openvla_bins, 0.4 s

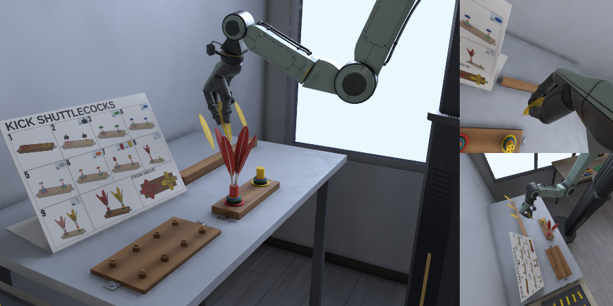R -19 -100 1307, 20 98 3, -58 9 81, 0, tips 19 44 148, 31 61 150, 9 62 150, -13 49 76. Base. Camera 1344, 1 -95 -31

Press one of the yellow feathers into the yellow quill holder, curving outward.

165 134 114 129 167 142 0 128 128 128 128 128 128 128 128 128 128 128 128 128 128 128
